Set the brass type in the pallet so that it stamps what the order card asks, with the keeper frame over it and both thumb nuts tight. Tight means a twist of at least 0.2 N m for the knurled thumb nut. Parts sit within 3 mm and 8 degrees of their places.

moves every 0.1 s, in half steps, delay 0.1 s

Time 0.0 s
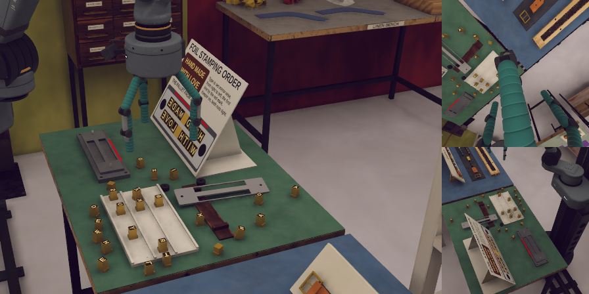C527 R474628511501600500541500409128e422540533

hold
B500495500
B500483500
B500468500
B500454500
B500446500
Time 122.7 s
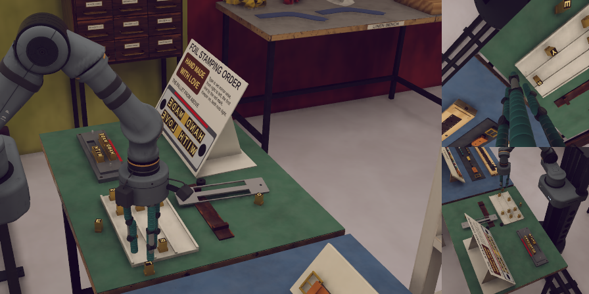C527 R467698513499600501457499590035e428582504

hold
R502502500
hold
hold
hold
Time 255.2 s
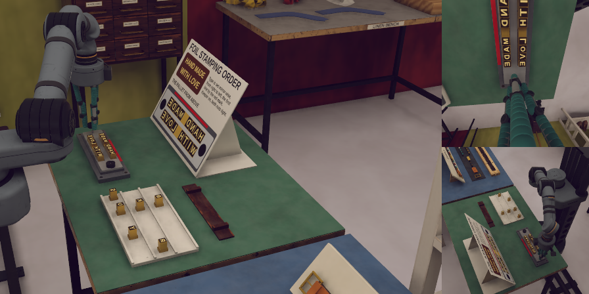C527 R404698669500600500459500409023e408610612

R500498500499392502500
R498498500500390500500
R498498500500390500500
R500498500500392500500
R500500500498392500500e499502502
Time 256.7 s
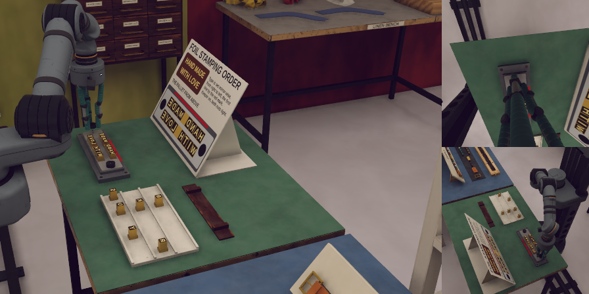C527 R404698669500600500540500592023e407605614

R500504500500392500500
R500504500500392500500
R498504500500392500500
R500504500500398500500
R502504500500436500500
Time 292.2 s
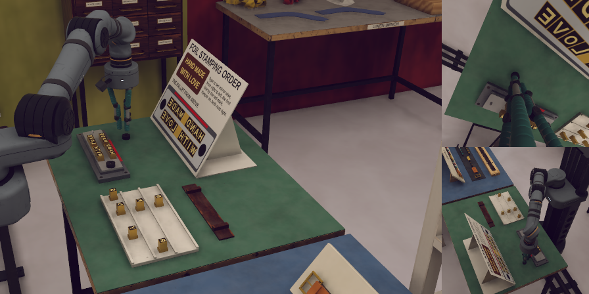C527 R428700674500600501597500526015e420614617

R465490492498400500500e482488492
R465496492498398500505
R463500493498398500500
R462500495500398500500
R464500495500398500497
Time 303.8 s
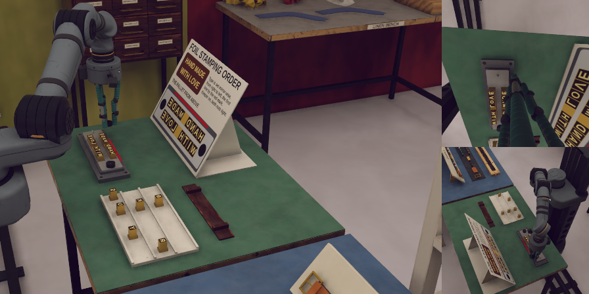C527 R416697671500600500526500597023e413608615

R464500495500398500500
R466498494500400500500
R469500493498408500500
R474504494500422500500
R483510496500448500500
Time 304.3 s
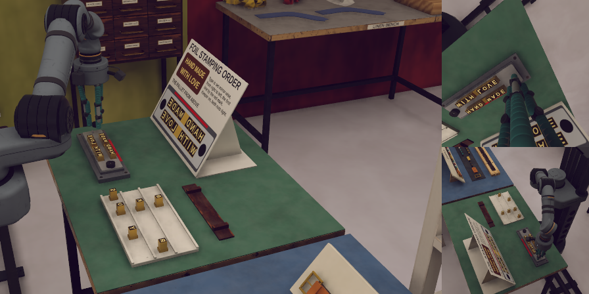C527 R407697670500600500438500579023e408605614

R491516498500472502500
R496512501500488502500
R500504500
hold
hold
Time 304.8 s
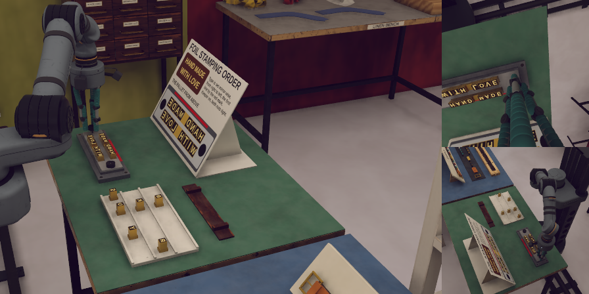C527 R404700669500600500420500559023e407605614

hold
R502504500
R502506500
R500506500
R500506500
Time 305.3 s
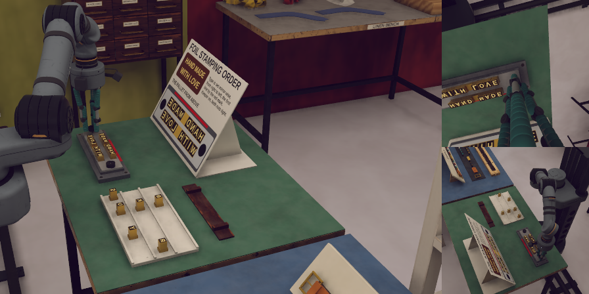C527 R405701669500600500420500560023e407606614

R500508500
R500508500
R500508500
hold
hold
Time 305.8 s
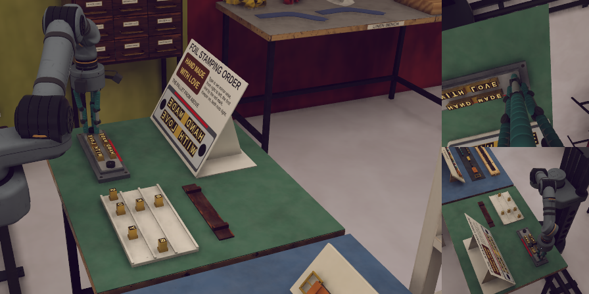C527 R405702669500600500420500560023e407606615

R500504500500548498500e499508496
R500504500500596498500
R500504500500616500500
R500504500500618500500
R500504498500618500500
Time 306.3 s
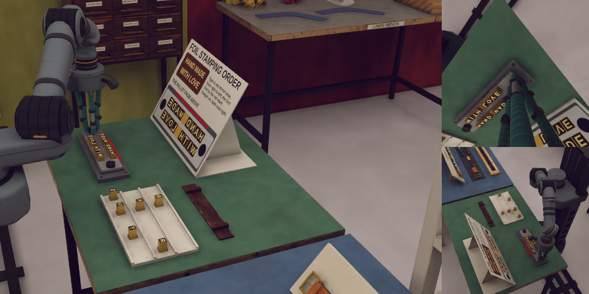C527 R404702669500600500464500593023e407608615

R500504498500618500500e503512495
R500504498500618498500
R500504498500618498500
R500504498500620498500
R500504498500620498500
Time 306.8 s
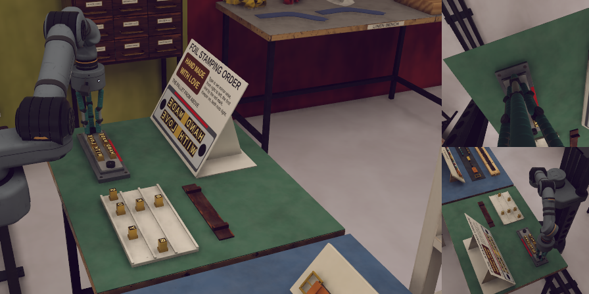C527 R405702669500600500574500568023e407609614

R500504498500618498500
R500504498500618498500e500514494
R500504498500618498500
R498504499500618500500
R498504499500618500500
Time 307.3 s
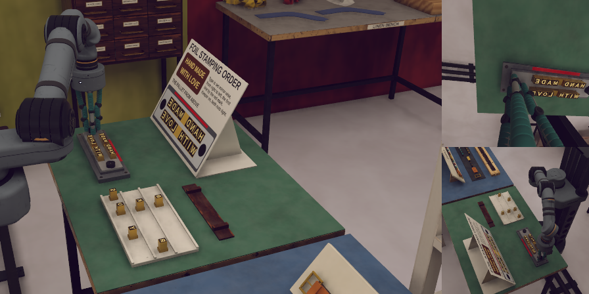C527 R405702669500600500597500476023e408612613

R498504499500616498500
R498504499500616498500
R498504499501618498500e499516494
R498504499501618498500
R498504500500618498500
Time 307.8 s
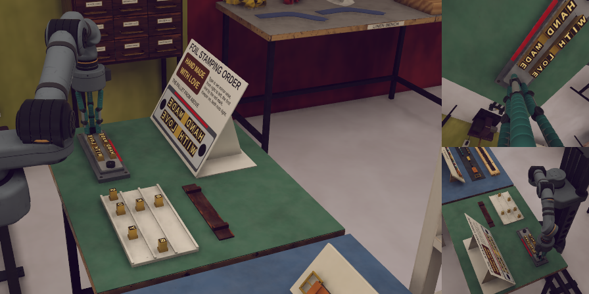C527 R405702669500600500524500403023e408614613

R498506500500618498500
R498506500500618498500
R498506500500618498500
R500504500500620498500e500520494
R500506500500620498500
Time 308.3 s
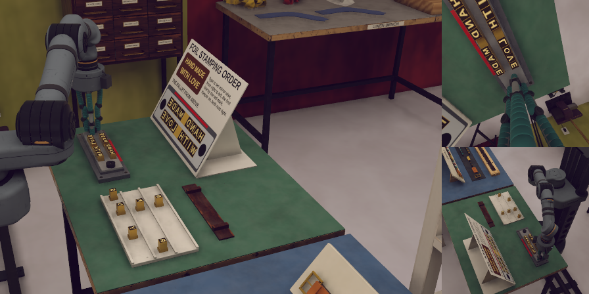C527 R405702669500600500418500443023e408616612

R500506500500610498500
R500506500500568498500
R500504500500526498500
hold
hold
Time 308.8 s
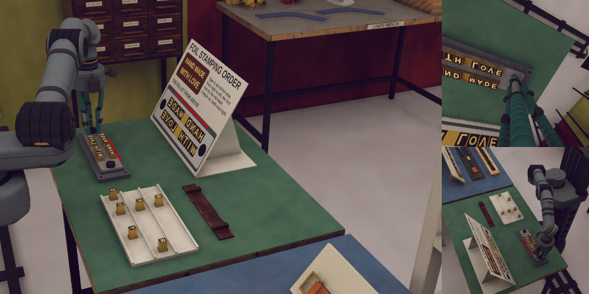C527 R404702669500600500400500503023e408620611

R500502500500496498514
R500500500500486498509
R500498500500446500500
R500496500500406500500
R500498500500388500500
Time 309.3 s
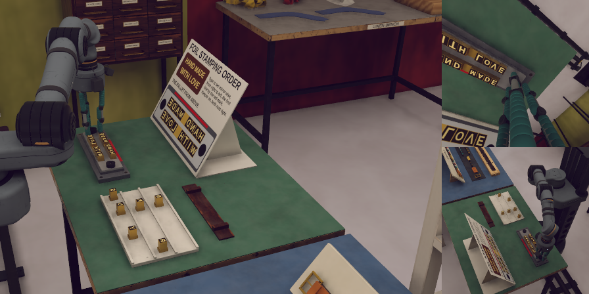C527 R404702669500600500401500485032e408619611

R500500500500386500500
R500500500498384500500
R500500500498384500500e499494504
R500500502499384502500
R500500500500384502500
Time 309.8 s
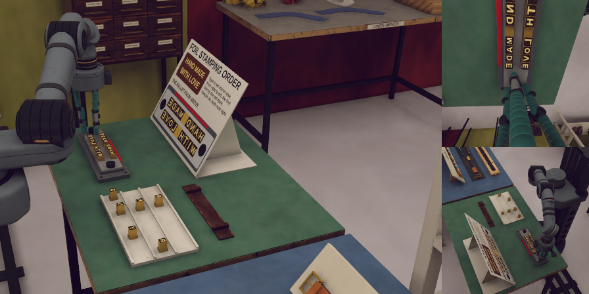C527 R404702669500600500476500403032e408615612

R500500500500384502500
R500500500500384500500
R500500500500384500500
R500500500498386500500e499496502
R502500500498386500500
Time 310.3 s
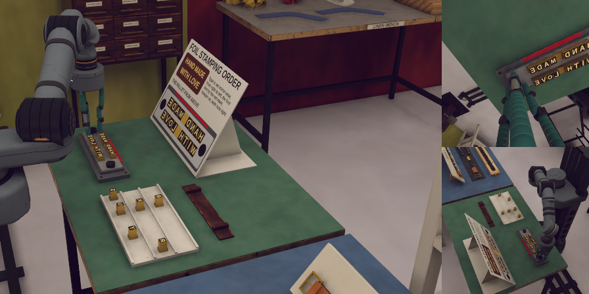C527 R404702669500600500575500433032e407612613

R500500500498384500500
R500498500500384500500
R500500500499386502500
R500500500499386502500
R500500500500384500500e500498498
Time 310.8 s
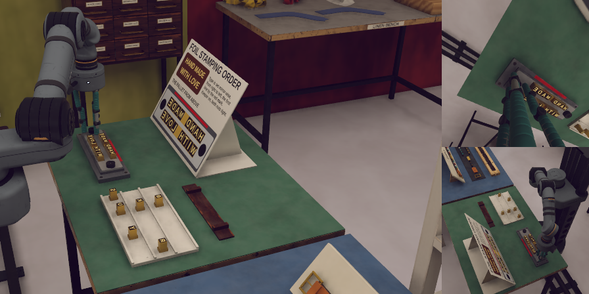C527 R405702669500600500594500534032e407610614

R500500500500384500500
R500500500498384500500
R500500502498384500500
R500500500500384500500
R500500498500384500500
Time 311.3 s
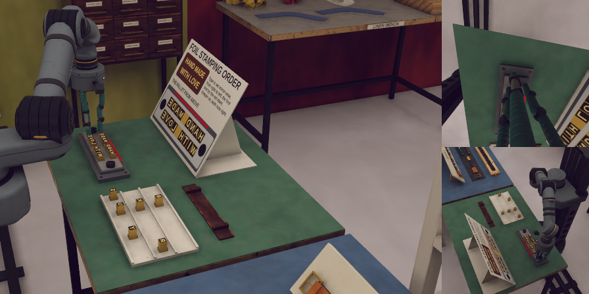C527 R405702669500600500514500599032e407608614

R500500498500384500500e500500498
R499500502498386500500
R500500500498394500484
R500500500500436500500
R500500500500490500500
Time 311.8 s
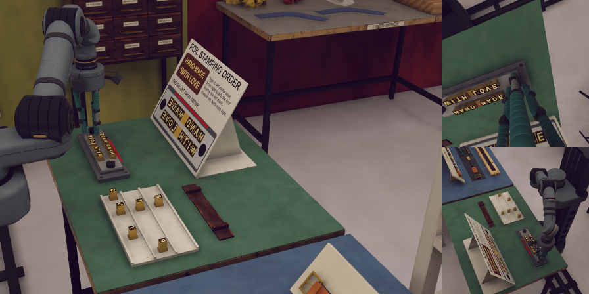C527 R404702669500600500423500564029e407607615

R500500500500550500500
R500500500500596500500
R500500500502616500500
R500500500502618500500e503510495
R500500500500618500500
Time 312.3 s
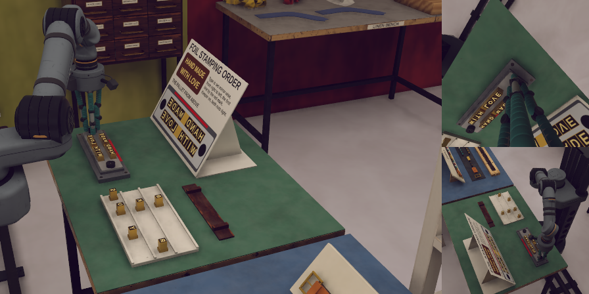C527 R405702669500600500480500598023e407607615

R500500500500618500500
R500500500500618498500
R500500500500618498500
R500500498500618498500
R500500498501618498500e500512492
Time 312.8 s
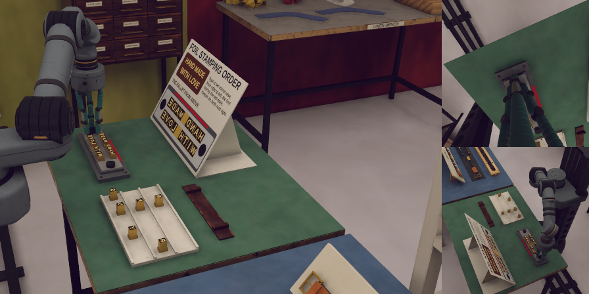C527 R405702669500600500578500562023e407609614

R500500498501616498500
R500500498500616500500
R500500498500616500500
R500500498502618500500
R500500498502618500500
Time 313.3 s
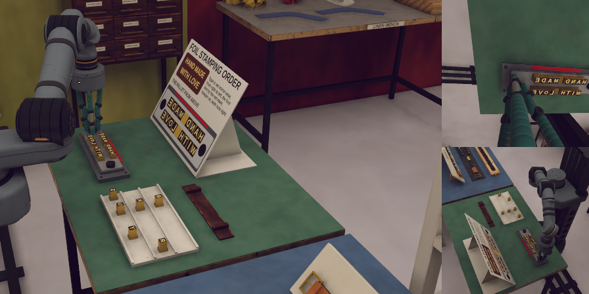C527 R405702669500600500591500460023e407612613

R500500498500618500500
R500500498500618500500
R500500498501618498500e499514496
R498500499500618498500
R498500499500618498500
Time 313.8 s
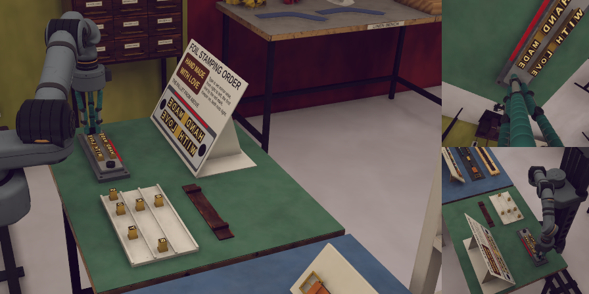C527 R405702669500600500505500400023e408614613

R498500499501618498500
R498500499501618498500
R498500499500618500500e501516498
R498500499500618500500
R498500499500618500500
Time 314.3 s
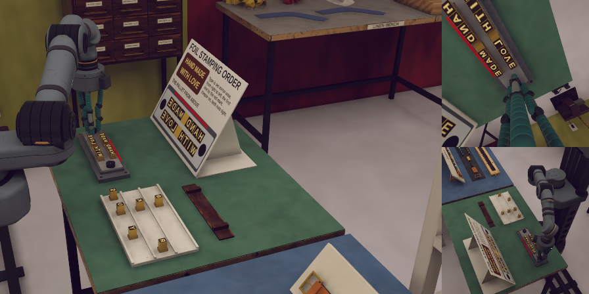C527 R405702669500600500419500441023e408617612

R500500500500610500500
R500500500500570500500
hold
hold
hold
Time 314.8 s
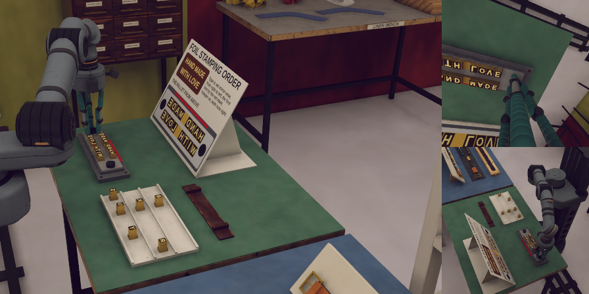C527 R405702669500600500401500512023e408619611

R500500500500496500514
R500500500500486500509
R500500500500446500500
R500500500500404500500
R500500500500386500500e499492502
R500500500500382500500
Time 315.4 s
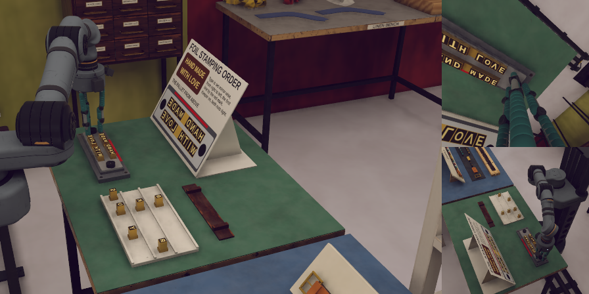C527 R405702669500600500404500474032e408618612

R500500500500382500500
R500500500498382500500
R500500500498382500500
R498498500500382502500
R500498500500382502500e502498500
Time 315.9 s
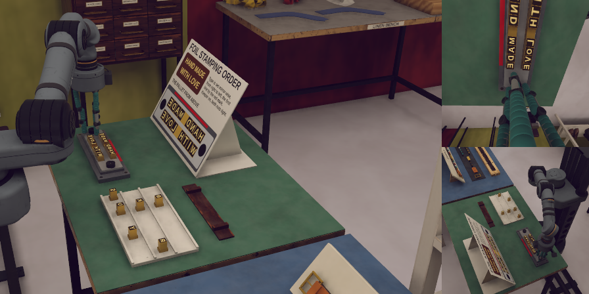C527 R404702669500600500480500402032e408614613

R500500500500382500500
R500502500498382500500
R500500500498382500500
R500498502498382500500
R502500500500384502500
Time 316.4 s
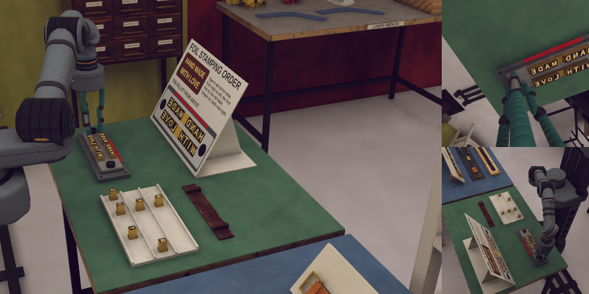C527 R404702669500600500579500439032e407612613

R500500500499384502500
R500500500498384500500
R498500500500384500500e498496499
R500500498500384500500
R502498500500382500500
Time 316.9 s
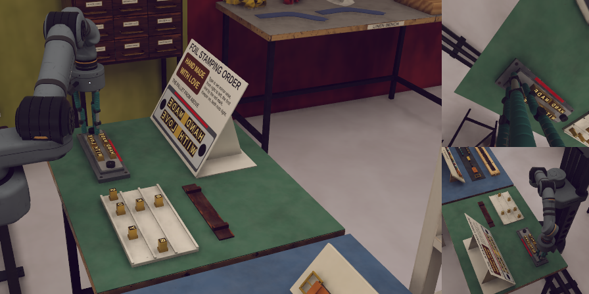C527 R404702669500600500591500542032e407610614

R500500502498382500500
R498502500498382500500
R500500500498382500500e500498498
R501500498500382500500
R500500500500382500500
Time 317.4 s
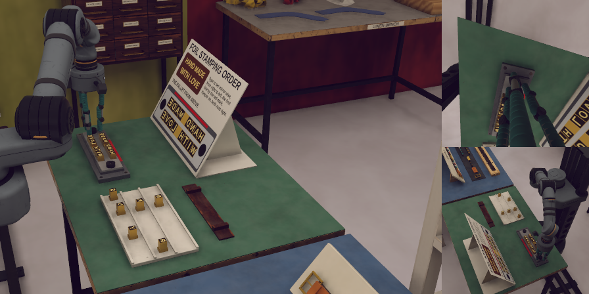C527 R404702669500600500504500600032e407608614

R498500500498384500500
R498500500498392500484
R500500500500434500500
R502500500500490500500
R500500500500550500500
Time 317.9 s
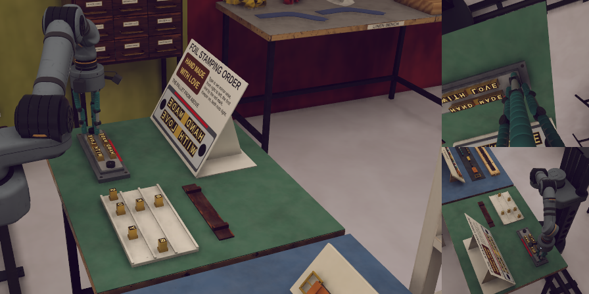C527 R404702669500600500421500562028e407607615

R498500500500596500500e501508498
R498500500500616500500
R498500500500618500500
R498500500502618500500
R498500500501618498500e499510496
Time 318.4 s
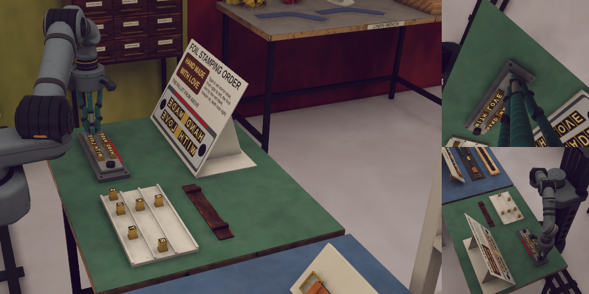C527 R405702669500600500490500599023e407608615

R498500500500618498500
R500500500500618500500
R500500500502618500500
R500500500502618500500
R500500500502616500500
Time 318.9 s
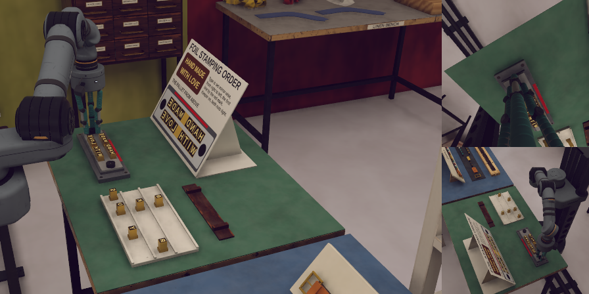C527 R405702669500600500584500554023e407610614

R500500500500616500500e503510495
R500500500500616498500
R500500500501618498500
R500500500501618498500
R500500498501618498500
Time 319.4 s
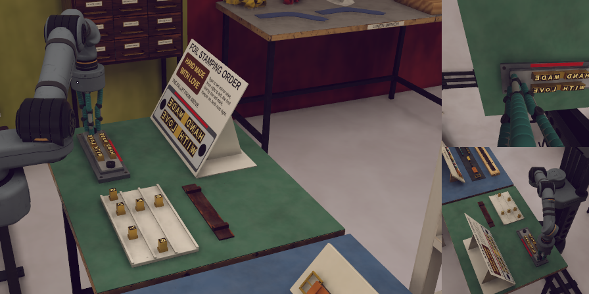C527 R404702669500600500587500450023e407612613

R500500498502618500500e502516493
R500500498500618500500
R500500498500618500500
R500500498500618498500
R500500498500616498500
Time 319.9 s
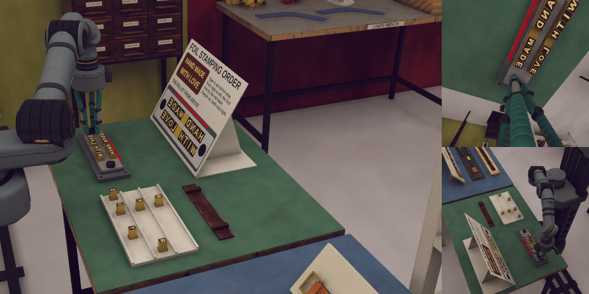C527 R405702669500600500505500400023e408615613

R500500498501618498500
R500500498501618498500
R500500498500618498500e500518498
R500500498500618500500
R500500498500608500500
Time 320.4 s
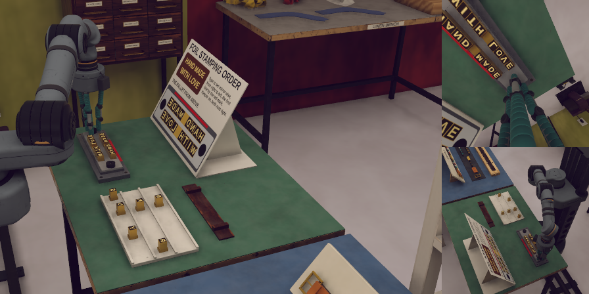C527 R405702669500600500413500450023e408618612

R498500499500568500500
R498500499500526500500
hold
hold
R498500499500494500515
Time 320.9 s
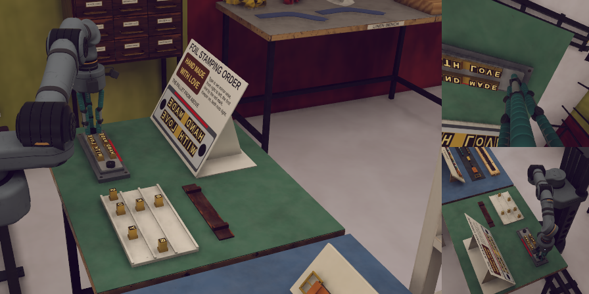C527 R405703669500600500401500512023e408619611

R498500499500484500509
R498500499498444500500
R500500500500404500500
R502500501500386500500
R502498500500382500500
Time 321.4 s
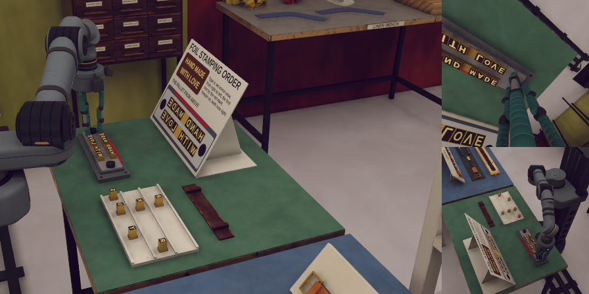C527 R404703669500600500404500473032e408618611

R500500500498382500500e499490502
R500500500498382500500
R500500502499382502500
R498500500500382502500
R500500500500382500500e498492500
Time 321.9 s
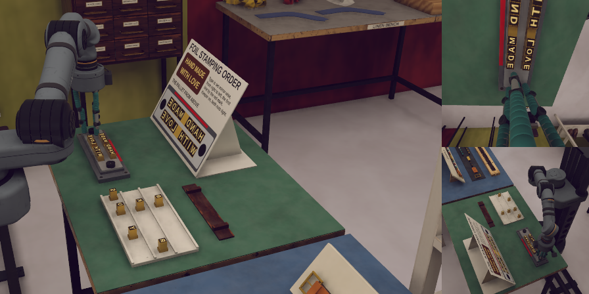C527 R404702669500600500481500402032e408614613

R500498500500382500500
R500500500498382500500
R500500500498382500500
R500500500499382502500e501496504
R500500500499384502500
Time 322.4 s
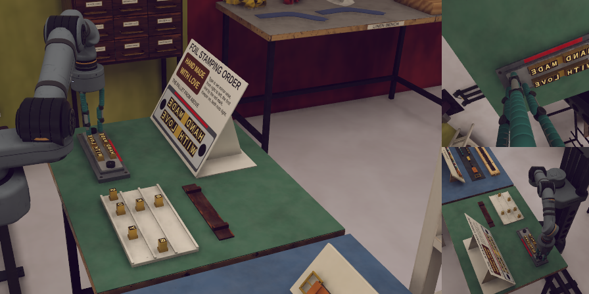C527 R404703669501600500572500431032e407611613

R502500500500384500500
R500500500500384500500
R498500500498384500500
R500500500498382500500
R500500502500382500500e500498498
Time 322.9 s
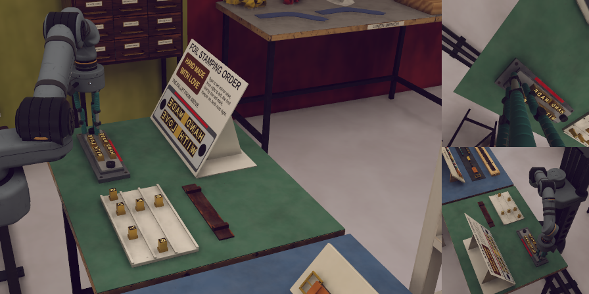C527 R404703669500600500591500542032e407610614

R500500500500382500500
R500500498498382500500
R500500500498382500500
R500500502498382500500
R500500500498382500500
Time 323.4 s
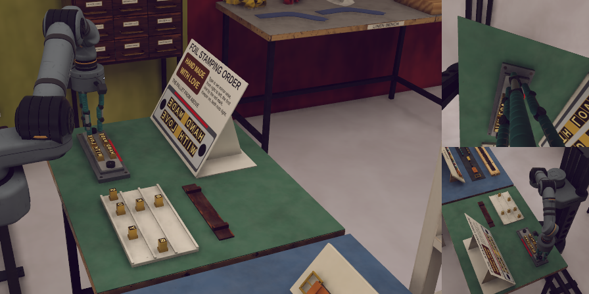C527 R404703669500600500514500599032e407608614

R500500500500384502500e502500500
R500500500500392502484
R501498498500434500500
R500500500500488498500
R500500500500550498500
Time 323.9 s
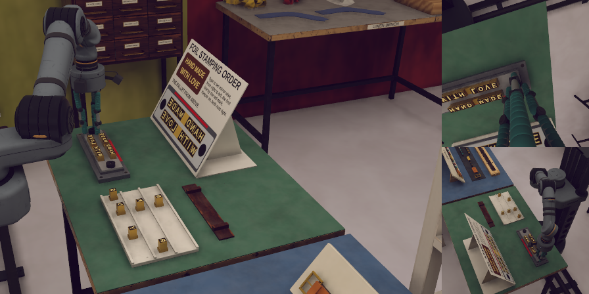C527 R405702669500600500421500561028e407607615

R500500498500598500500
R500500498500616500500
R500500498500618500500e503510495
R500500498500618500500
R498500499500618500500
